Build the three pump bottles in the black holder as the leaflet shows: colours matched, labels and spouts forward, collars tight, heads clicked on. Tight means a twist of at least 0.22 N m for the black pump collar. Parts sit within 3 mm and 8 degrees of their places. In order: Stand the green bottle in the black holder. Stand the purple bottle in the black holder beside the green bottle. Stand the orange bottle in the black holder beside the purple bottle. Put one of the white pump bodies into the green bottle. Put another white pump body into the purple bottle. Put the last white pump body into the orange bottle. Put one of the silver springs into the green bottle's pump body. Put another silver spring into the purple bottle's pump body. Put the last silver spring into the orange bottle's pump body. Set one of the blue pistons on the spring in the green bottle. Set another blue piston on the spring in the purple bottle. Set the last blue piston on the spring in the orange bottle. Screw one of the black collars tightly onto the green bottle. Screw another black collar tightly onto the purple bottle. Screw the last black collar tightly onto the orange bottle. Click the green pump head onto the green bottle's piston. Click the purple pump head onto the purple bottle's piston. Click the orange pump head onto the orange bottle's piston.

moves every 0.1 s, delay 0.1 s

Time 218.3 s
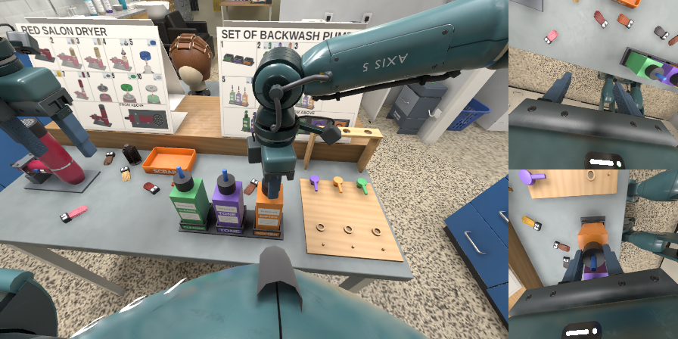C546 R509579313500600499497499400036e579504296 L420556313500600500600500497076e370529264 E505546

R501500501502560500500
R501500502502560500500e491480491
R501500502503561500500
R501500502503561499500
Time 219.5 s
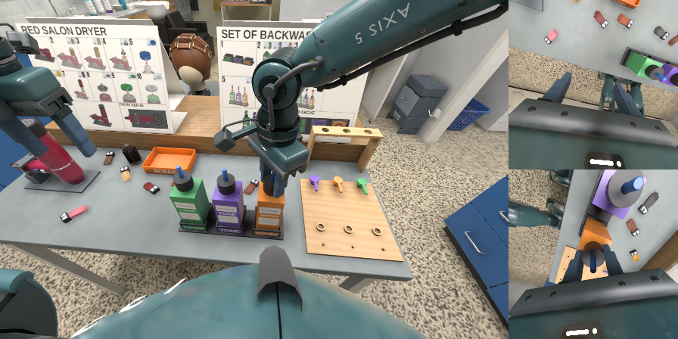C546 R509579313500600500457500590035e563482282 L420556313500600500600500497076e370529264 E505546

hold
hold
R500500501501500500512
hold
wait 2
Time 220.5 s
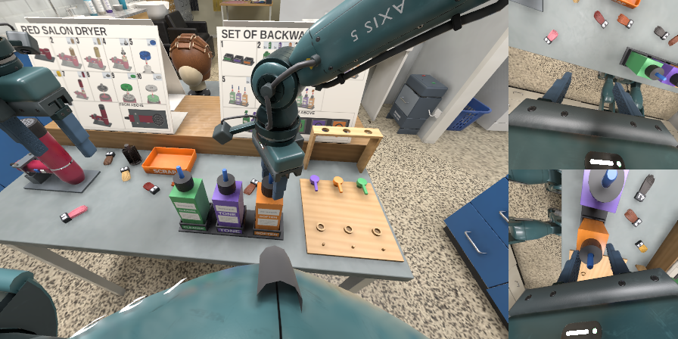C546 R509579314500600500467500595047e561481282 L420556313500600500600500497076e370529264 E505546

R500501499499446500500
R500501500499440500500
R499501500499439500500
R499500500500439500500e514516511
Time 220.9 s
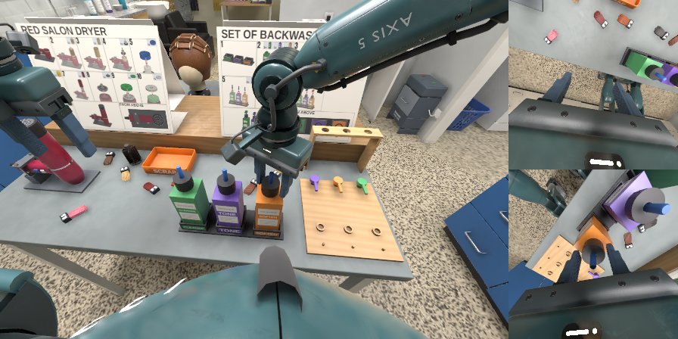C546 R509579313500600500415500552047e568487287 L420556313500600500600500497076e370529264 E505546

R500500500500440500500
R500500499499439499500
R500500499499439499500
R499500500499440500500
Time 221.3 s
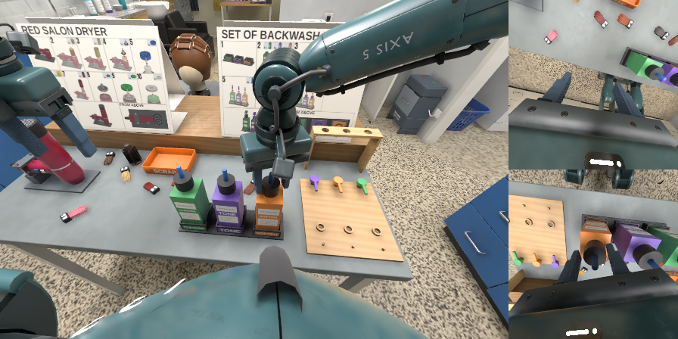C546 R509579313500600500406500466047e574495292 L420556313500600500600500497076e370529264 E505546

R499500500499440500500e508515507
R500501500499439500500
R500500500499439500500
R500500500499439500500e506515506
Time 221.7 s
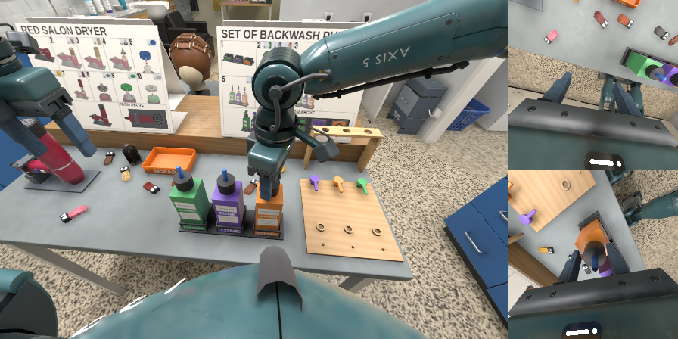C546 R509579313500600500468500405047e578502295 L420556313500600500600500497076e370529264 E505546

R499500500499439500500
R499501499499440500500
R500501500499440500500e504511504
R500500500500439500500
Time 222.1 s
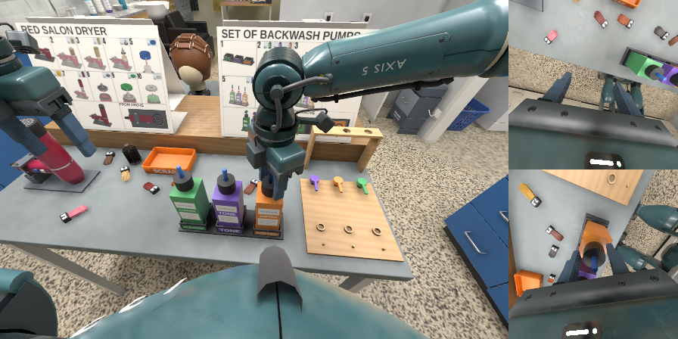C546 R509579313500600500554500416047e580509298 L420556313500600500600500497076e370529264 E505546

R499499500500439500500
R500500500499439500500
R500501500499453499473
R500501500500477500500
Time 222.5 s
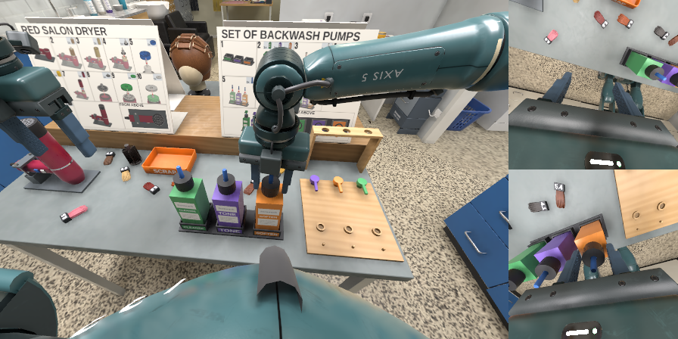C546 R509579313500600500599500490047e582514299 L420556313500600500600500496076e370529264 E505546

R499500499500494500500
hold
R500500500500513500500
R501500500500537500500e498490497
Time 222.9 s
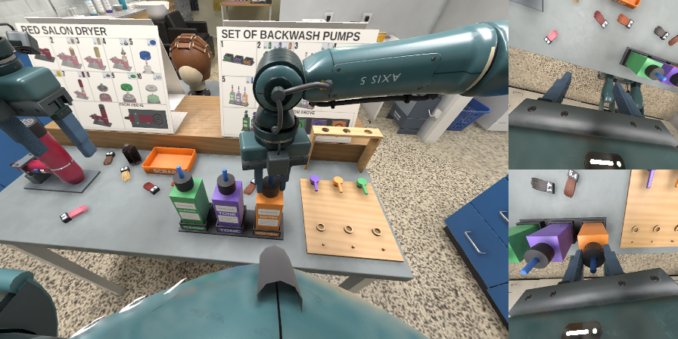C546 R509579313500600500599500510036e582515300 L420556313500600500600500497076e370529264 E505546

R501500500501554500500
R500500500501559500500
R500500500501559500500e496487496
R500500501501559500500
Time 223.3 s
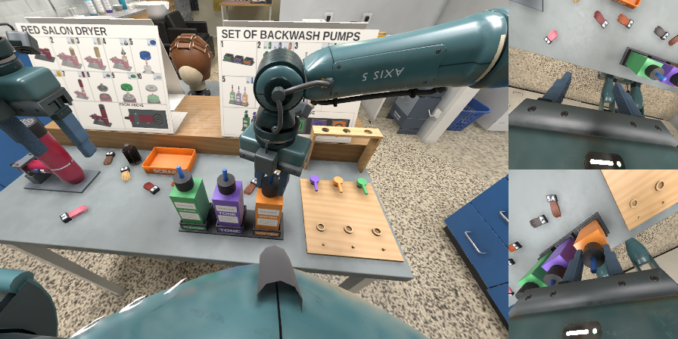C546 R509579313500600500584500446036e581511299 L420556313500600500600500497076e370529264 E505546

R500500501501560500500
R500500501502560500500e495484494
R500500501502559500500
R501500502502559500500
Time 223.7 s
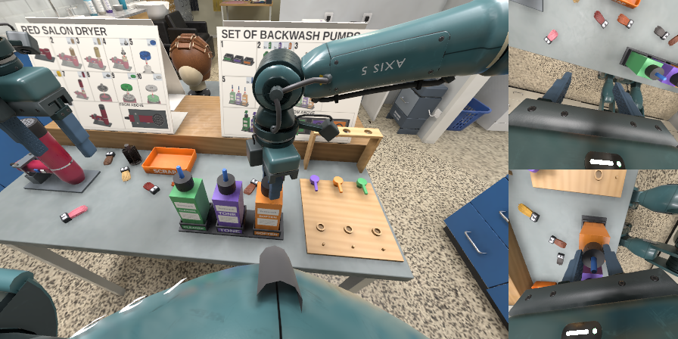C546 R509579313500600499512499401036e579506297 L420556313500600500600500497076e370529264 E505546

R501500502502560500500e493482492
R501500502502560500500
R501500501502560499500
R501500501502559499500
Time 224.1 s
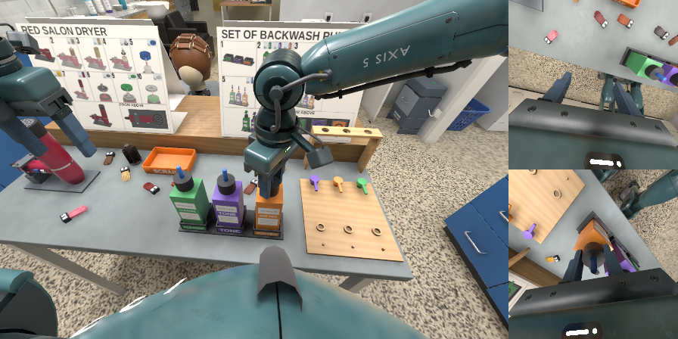C546 R509579313499600499431498428036e577499294 L420556313500600500600500497076e370529264 E505546

R501500501502559499500e486479489
R501500501502560499500
R501500501501560499500
R501500501501560499500
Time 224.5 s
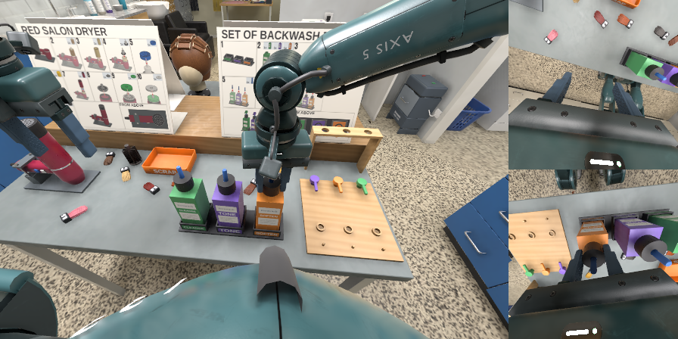C546 R509580313499600500400499507036e572492290 L420556313500600500600500497076e370529264 E505546

R501500501501556499500
R501500501501550499500
R501500501501541500500e484486488
R501500501501531500500
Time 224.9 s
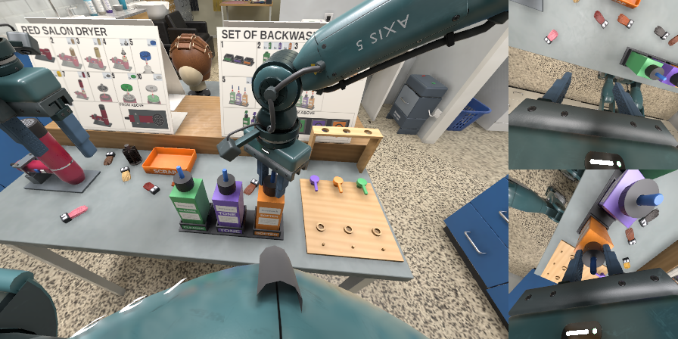C546 R509580313500600499437500578036e566485285 L420556313500600500600500497076e370529264 E505546

R501500501501522500500
R501500502501515500500
R501500502502510500500
R500500501
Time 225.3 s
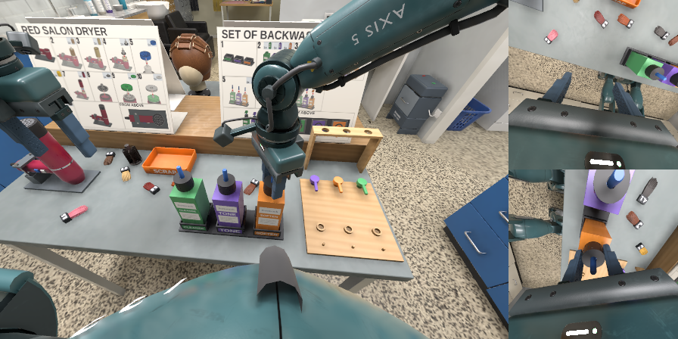C546 R509580313500600499466501594036e562482283 L420556313500600500600500497076e370529264 E505546

R500500501
hold
hold
R500500501501501500514
hold
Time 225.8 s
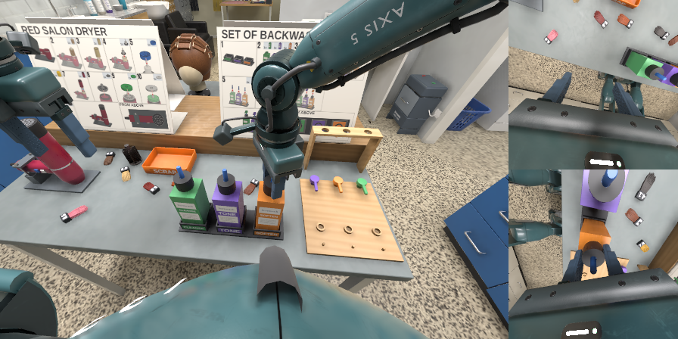C546 R509580313500600500469500595036e561481282 L420556313500600500600500497076e370529264 E505546

hold
hold
R500493499
R500480500
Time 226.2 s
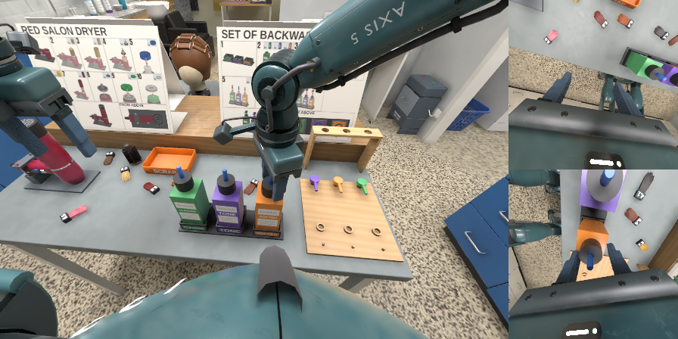C546 R509579313500600500470500595050e561481282 L420556313500600500600500497076e370529264 E505546

R502470501499497500494
R507466503499490500500
R517474507499478500500
R529491512500463500500
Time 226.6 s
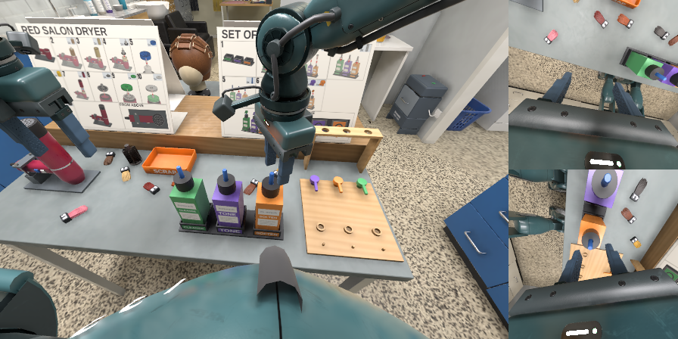C546 R511567314500600500460500592044e566479278 L420556313500600500600500497076e370529264 E505546

R537504516499454500500
R540508517499450499500
R540507517500449499500
R539507516500450500500
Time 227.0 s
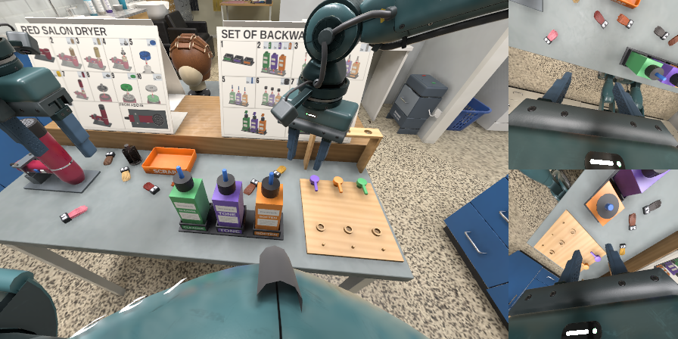C546 R527568321500600500411500546044e583486281 L420556313500600500600500497076e370529264 E505546

R538507516499450500500
R539507516499450499500e528522498
R539507517500450499500e525520496
R539507516500450500500e525521495
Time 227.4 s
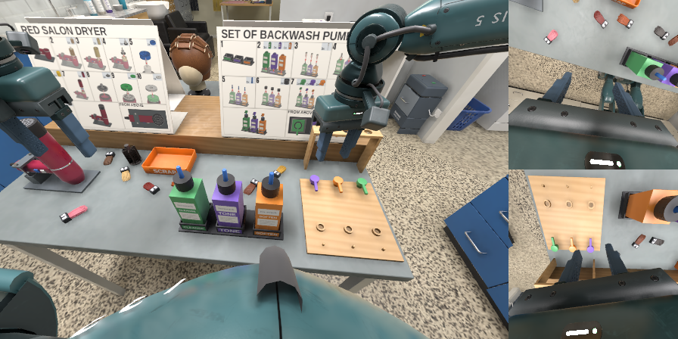C546 R544570328500600500403500475044e598497281 L420556313500600500600500497076e370529264 E505546

R539506517499450500500e522521496
R539507517499449499500e519520496
R538507517500449500500e517519495
R538508516500449500500e515518495
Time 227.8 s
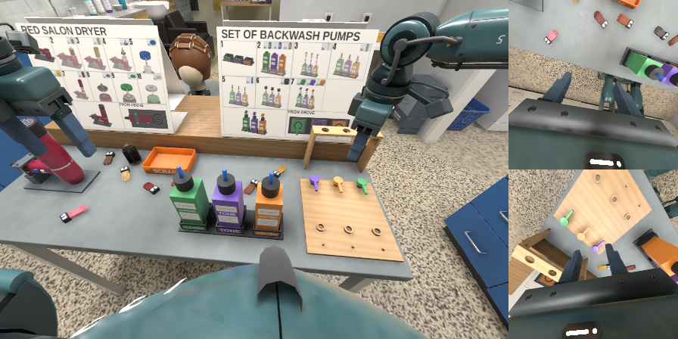C546 R561573335500600500446500416044e608506279 L420556313500600500600500497076e370529264 E505546

R535510515499450500500e512517497
R530514513499450499500e509516499
R526519511500449500500e508516500
R521524509500449500500
